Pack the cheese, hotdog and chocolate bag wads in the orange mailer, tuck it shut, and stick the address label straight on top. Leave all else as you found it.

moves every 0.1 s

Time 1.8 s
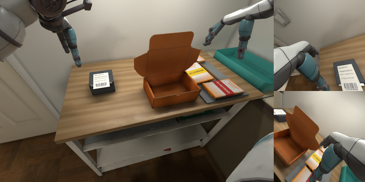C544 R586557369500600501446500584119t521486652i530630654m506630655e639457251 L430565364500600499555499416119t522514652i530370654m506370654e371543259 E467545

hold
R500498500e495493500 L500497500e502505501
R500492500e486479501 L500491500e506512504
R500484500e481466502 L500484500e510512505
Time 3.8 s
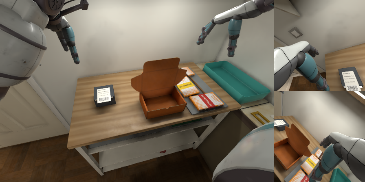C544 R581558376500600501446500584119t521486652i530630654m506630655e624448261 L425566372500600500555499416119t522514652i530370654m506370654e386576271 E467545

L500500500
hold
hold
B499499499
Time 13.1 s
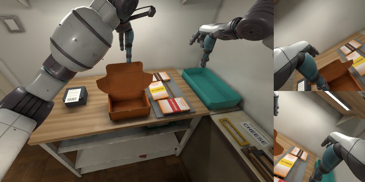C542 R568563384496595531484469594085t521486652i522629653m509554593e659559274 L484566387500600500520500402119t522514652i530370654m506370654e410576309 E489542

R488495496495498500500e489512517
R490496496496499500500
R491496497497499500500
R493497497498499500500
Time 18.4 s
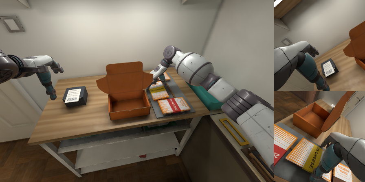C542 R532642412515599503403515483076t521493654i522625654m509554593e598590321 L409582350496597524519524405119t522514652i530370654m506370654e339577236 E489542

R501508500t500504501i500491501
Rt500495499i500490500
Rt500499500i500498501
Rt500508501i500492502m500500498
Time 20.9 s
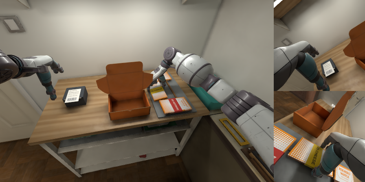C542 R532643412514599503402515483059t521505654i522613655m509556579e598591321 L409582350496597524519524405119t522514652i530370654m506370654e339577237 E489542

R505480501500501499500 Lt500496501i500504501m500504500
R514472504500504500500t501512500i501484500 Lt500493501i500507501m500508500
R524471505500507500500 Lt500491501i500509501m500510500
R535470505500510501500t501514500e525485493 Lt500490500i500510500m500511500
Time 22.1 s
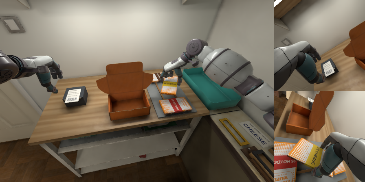C542 R552623403511599499408511537057t522505654i522610655m509556579e627586303 L409582350496597524519524405055t521481653i530405655m506405654e339577236 E489542

R505496478501518502500e528496475 Lt500491500i500511500m500511500
R503496479501518503500e526494476 Lt500491500i500506500m500505500
R501497480501519503500 Lt500491500i500506500m500505500
R499497481501519502500 Lt500498499i500504499m500502499
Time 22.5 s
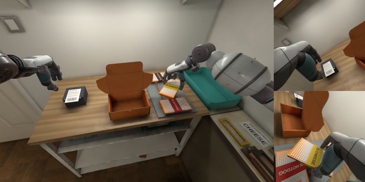C542 R553621395508600498419508558057t522505654i522609655m509556579e638584293 L409582350496597524519524405036t521471653i530415655m506414654e339577236 E489542

R496497482501519502500 Lt501489497i500511497m500507498
R491496481501518503500 Lt500499500i500501500m500502500
R484497479501518503500 Lt500497500i500501500
R471497478500517502500 Lt501490498i500505499m500502500
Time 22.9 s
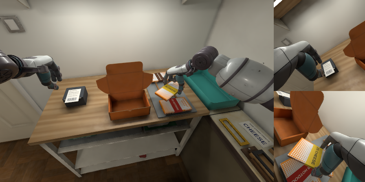C542 R550620386504600498440503580057t522505654i522609655m509556579e643584287 L409582350496597524519524405025t521465652i530421654m506419654e339577236 E489542

R457498480500515501500 Lt500501501i500497501m500499501
R448499484500514501500 Li500496501
R446499487501513501500e467521524
R446500488501513501500t500513500i501488500e463521526 Lm500499500
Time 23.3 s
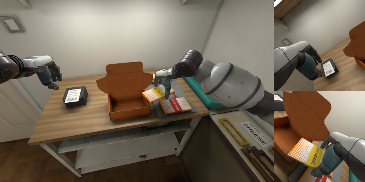C542 R530619379502600498458502591057t522505654i522609655m509556579e633591294 L409582350495597524519524405026t521465653i530419655m506418655e339577236 E489542

R447499489501513501500e459521527
R447500488501512501500
R447499489501512501500t500511501i500490501
R446501491500509501500t500510501i500491501
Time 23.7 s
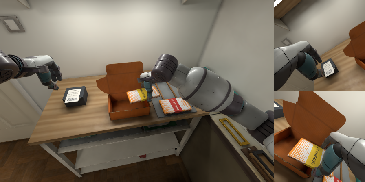C542 R508619374500600500475500597057t522505654i522610655m509556579e615601305 L409582350495597524519524405028t521466653i530418655m506418655e339577237 E489542

R448501495500506500500t500508501i500492501
R458501498t500512500i501488500e461507518
R470501499t500513500i501487500e474502512
R485500500t500514500i501486500
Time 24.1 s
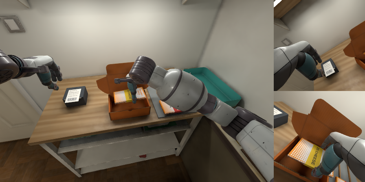C542 R490620373500600500481500598058t522505654i521610655m509556579e598605312 L409583350495597524519524405028t521466653i530418655m506418655e340577236 E489542

Rt500516500i501485500
hold
hold
R499510502
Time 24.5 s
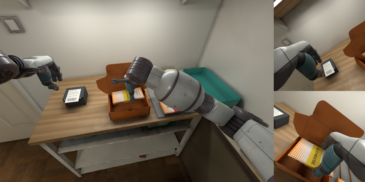C542 R489620373500600500480500598057t521505654i521610655m509556579e597605313 L409583350495597524519524405028t521466653i530418655m506418655e339577236 E489542

R498521504
R499528504
R499528503t501513500i501488500
R500528502
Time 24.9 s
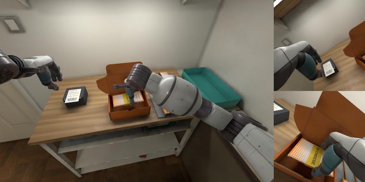C542 R488630375500600499480501598057t521506654i521609655m509556579e597609310 L409583350495597524519524405028t521466653i530418655m506418655e339577236 E489542

R499528501e504509492
R500525501t501510500i501490500e504507493
R500524500t500507500i500493500e503508493
R500520500t500503500i500498500e502507494
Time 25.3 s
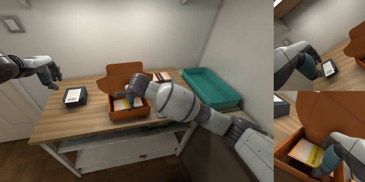C542 R488641375500600499480501598057t522505654i521610655m509556579e598612307 L409582350495597524519524405028t521466653i530418655m506418655e339577236 E489542

R499515500t500501500i500499500
R500507500t500501500i500499500
Rt500500501i500499500
R500500500i500500501
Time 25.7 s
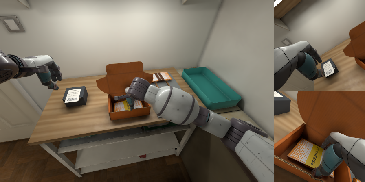C542 R488645375500600500480500598061t521503654i521612654m509556579e598614306 L409582350495597524519524405028t521466653i530418655m506418655e339577236 E489542

Rt500499501i500502501
R500500500t500495500i500507501m500499503
Rt500490499i501510499m500498508
Rm500498509
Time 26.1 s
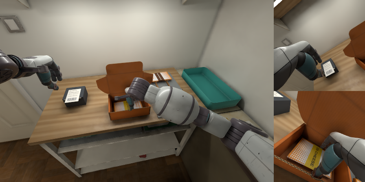C542 R488645375500600500480500598070t521497654i521620655m509555582e598614305 L409582350495597524519524405028t521466653i530418655m506418655e339577236 E489542

Rt500496499i500504499m500499509
Rm500500506
Rt500498499i500500499m500501505
R500498500t500501499i500497499
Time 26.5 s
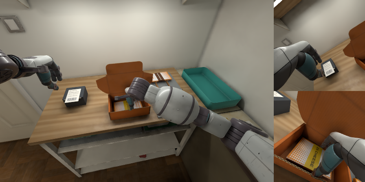C542 R488645375500600500480500598071t521496654i522620655m509554592e598614306 L409582350495597524519524405028t521466653i530418655m506418655e339577236 E489542

R500497500t500503500i500496500
R500494500t500501500
R500491500t500507502i500492502m500500497
R500489500t500515501i500484501m500499496
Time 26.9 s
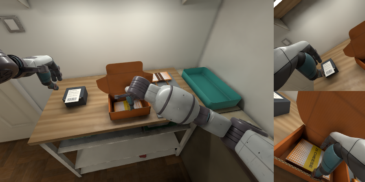C542 R488643375500600500480500598066t522498654i522615655m509555593e598613306 L409582350495597524519524405028t521466653i530418655m506418655e339577236 E489542

R500490500t500517501i501484501
R500494500t500493499i500507499m500500502
Rt500490499i500512499
Rt500491498
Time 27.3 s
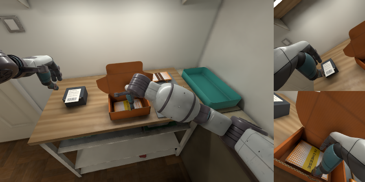C542 R488640375500600500480500598061t521502654i522612656m509554592e598612307 L409582350495597524519524405028t521466653i530418655m506418655e339577236 E489542

hold
hold
hold
R501501501
hold
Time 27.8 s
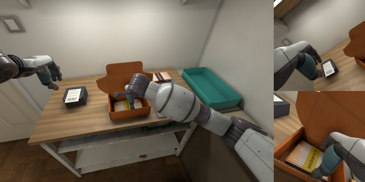C542 R488640375500600500480500598063t522501653i522615655m509554593e598612307 L409582350495597524519524405028t521466653i530418655m506418655e339577236 E489542

hold
hold
R500488499
R501476499
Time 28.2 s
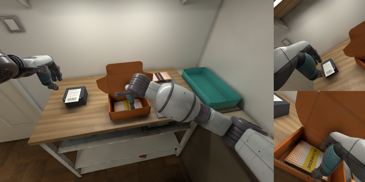C542 R489639375500600500480500598063t522501653i522615655m509554593e598612307 L409582350495597524519524405028t521466653i530418655m506418655e339577236 E489542

R503465498
R509463496
R522467492e519484501
R537475489t500498500i500502499e534484492
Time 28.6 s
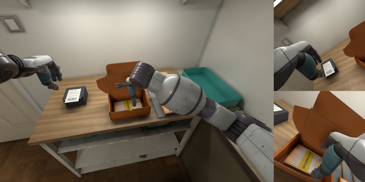C542 R491626374500600500480500598063t522501653i522615655m509554593e601607309 L409582350496597524519524405028t521466653i530418655m506418655e339577236 E489542

R547485491t500495500i500505499e542485484
R551492496t500492500i500508500e544486480
R551496502t500491500e544485477
R551499505t500490499i500509498e543484475
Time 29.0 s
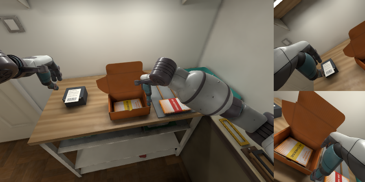C542 R513620371500600500480500598076t521493653i522623655m509554593e619601301 L409582350496597524519524405028t521466653i530418655m506418655e339577236 E489542

R551501506i500506498e542482474
R552502505e541480472
R552503504e539479471
R551506503e537478469
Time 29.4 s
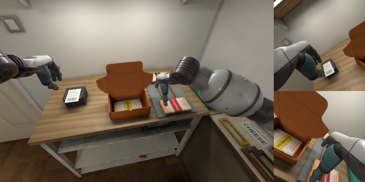C542 R532620373500600500480500598085t521486652i522629653m509554593e636592290 L409582350496597524519524405028t521466653i530418655m506418655e339577236 E489542

R550510502e535477468
R547510502e531477470
R533514501e521485478
R517516500
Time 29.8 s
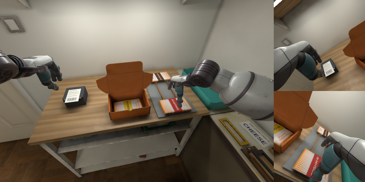C542 R552624374500600500480500598085t521486652i522629653m509554593e649584278 L409582350496597524519524405028t521466653i530418655m506418655e339577236 E489542

R505512500
hold
hold
R500499500
hold
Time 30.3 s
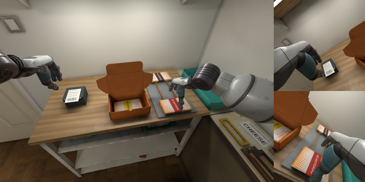C542 R554628374500600500480500598085t521486652i522629653m509554593e650584277 L409582350496597524519524405028t521466653i530418655m506418655e339577236 E489542

hold
hold
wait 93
R504512500500501500500
R507524501
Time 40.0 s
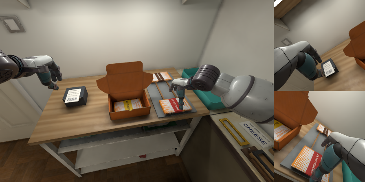C542 R555631374500600500481500598085t521486652i522629653m509554593e650584276 L409582350496597524519524405028t521466653i530418655m506418655e339577236 E489542

R507530501
R505526501t500501500i500492502
R502524500t500505501i500488502
R501520500t500508501i500486501
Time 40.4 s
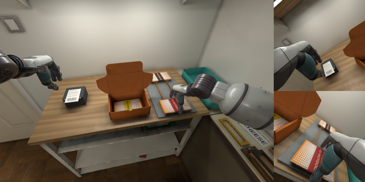C542 R557641374500600500481500598077t522489653i522619655m509554593e650587274 L409582350496597524519524405028t521466653i530418655m506418655e339577236 E489542

R500512500t500510501i500494500
R500504500t500510500i500501500
Rt500504501i500495501
Rt500506502i501487502m500500497
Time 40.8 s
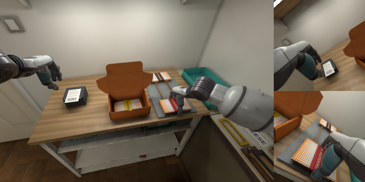C542 R557643374500600500481500598070t522495653i522618654m509554593e650588273 L409582350495597524519524405028t521466653i530418655m506418655e339577236 E489542

Rt500510503i501480502m500499496
Rt500514502
Rt500515502i500486501m500500496
Rt500515502m500500496
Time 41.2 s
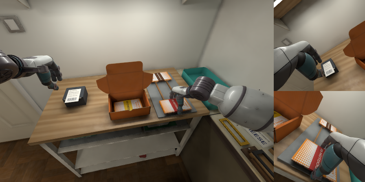C542 R557643374500600500481500598066t521497654i521613655m509554587e650588273 L409582350495597524519524405028t521466653i530418655m506418655e339577237 E489542

Rm500500496
Ri501487501m500500496
hold
Rm500500496
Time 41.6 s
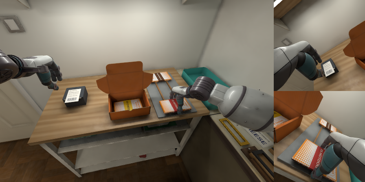C542 R557643374500600500481500598063t521499654i521611656m509554583e650588273 L409582350495597524519524405028t521466653i530418655m506418655e339577237 E489542

R500499500
R500489500i501489500m500501497
R499478500
R497469501e502489506
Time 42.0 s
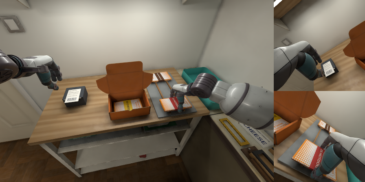C542 R557637374500600500481500598062t521499654i522609655m509555580e650587274 L409582350495597524519524405028t521466653i530418655m506418655e339577236 E489542

R493467500t501512501i501489500m500501499e499491510
R480468500e490501517
R466473499e480512524
R455477500
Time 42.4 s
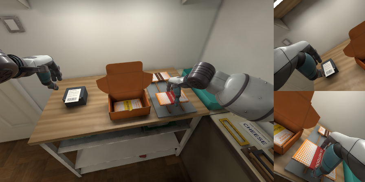C542 R547625374499600500481500598061t522501654i522609655m509556579e646587280 L409582350495597524519524405028t521466653i530418655m506418655e339577237 E489542

R449481499500499499500
R446486498i500488500
R446490498
R446495498e457518532
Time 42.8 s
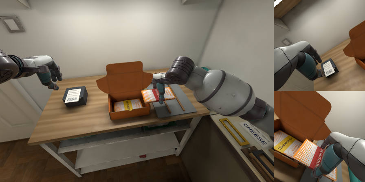C542 R524620374500600500480500598061t522501654i521608655m509556579e630596294 L409582350495597524519524405028t521466653i530418655m506418655e339577237 E489542

R445498498e456516530
R445500498t500511500e455515528
R445501497e453515526
R446500498e453513524
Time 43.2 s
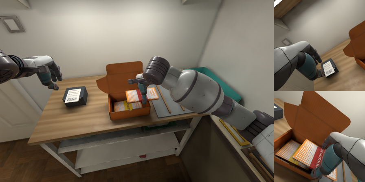C542 R502620373500600500480501598060t522501654i521608655m509556579e611603306 L409582350495597524519524405028t521466653i530418655m506418655e339577236 E489542

R448501498t500512501i501487500e454510521
R458501499
R470501500
R485501500
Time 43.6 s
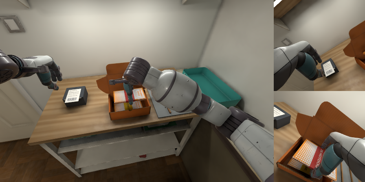C542 R486621372501600500480501598060t522502654i521608655m509556579e595606313 L409582350495597524519524405028t521466653i530418655m506418655e339577236 E489542

hold
hold
hold
R499511503
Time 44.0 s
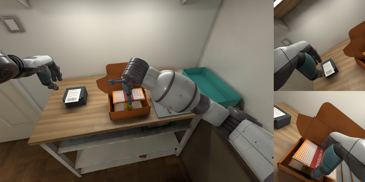C542 R485621372500600500480500598059t522502654i521608655m509556579e593606314 L409582350495597524519524405028t521466653i530418655m506418655e339577236 E489542

R498523506
R498531506
R499530504
R499529502e504509492
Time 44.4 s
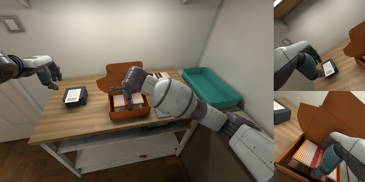C542 R485632375500600500480500598059t522502654i521608655m509556579e594610310 L409582350495597524519524405028t521466653i530418655m506418655e339577236 E489542

R500527501t500509500i501490500e505508492
R500522501t500503500i500497500e504507493
R500517500t500499500i500501500e502506494
R500509500
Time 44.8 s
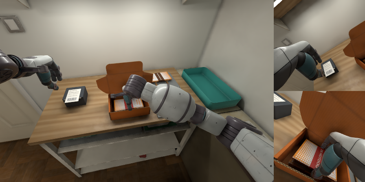C542 R485642375500600500480500598062t521500654i521609655m509556579e595613308 L409582350495597524519524405028t521466653i530418655m506418655e339577236 E489542

R500502500i500501500
Rt500500501
Rt500498500i500502500
R500500500t500493500i500509500m500499504
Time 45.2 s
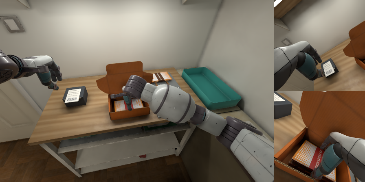C542 R485642375500600500480500598066t521498654i521611655m509556579e595613308 L409582350495597524519524405028t521466653i530418655m506418655e339577236 E489542

Rt500492499i500512500m500500507
Rm500500507
Ri501507499m500500508
Rt500499499i500505498m500499508
